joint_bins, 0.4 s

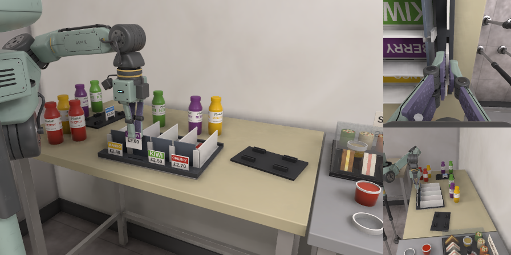R joints -50 108 62 135 -123 -96 -4, 490 -118 949, 0 0 -100, -100 -5 0, 3. Torso joints 593. Base. Camera -127 -595 1241, 85 41 -34, 44 -90 1

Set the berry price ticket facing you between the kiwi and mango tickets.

129 124 137 134 137 133 125 0 128 128 128 128
